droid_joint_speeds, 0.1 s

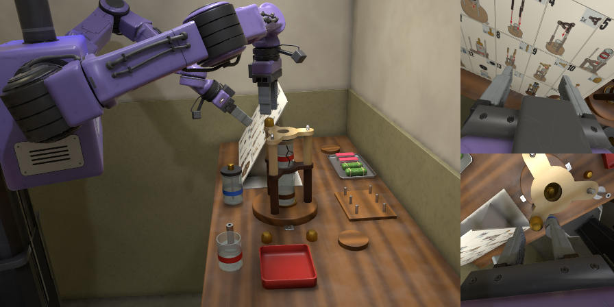R joints 107 3 77 63 76 106 65, 550 38 275, 0 -1 -100, -64 -76 1, 42. L joints 137 54 22 124 28 43 -99, 556 271 187, 71 -4 -71, -5 -100 0, 80. Torso joints 756. Camera 173 -906 541, 25 90 -36, 95 -29 -7

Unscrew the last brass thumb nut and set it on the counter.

[0.00, -0.02, 0.00, -0.01, 0.00, 0.01, 0.00, 0.55, 0.01, 0.02, -0.01, 0.00, 0.00, -0.01, -0.01, 0.15, 0.000]
